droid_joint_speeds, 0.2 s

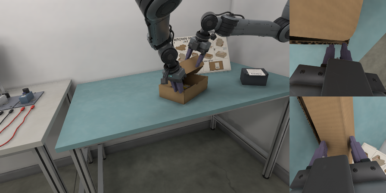R joints 7 16 -42 111 16 -91 -56, 445 -93 184, 37 -4 -93, 92 -9 37, 59. L joints 57 31 -93 84 -49 -9 40, 435 70 85, -2 -38 -92, -100 6 -1, 18. Torso joints 594. Base. Camera 61 707 408, 63 -65 -43, -75 -66 -10

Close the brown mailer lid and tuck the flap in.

[0.00, 0.00, 0.00, 0.00, 0.00, 0.00, 0.00, 0.38, 0.00, 0.00, 0.00, 0.00, 0.00, 0.00, 0.00, 0.81, 0.000, 0.000, 0.000, 0.00]
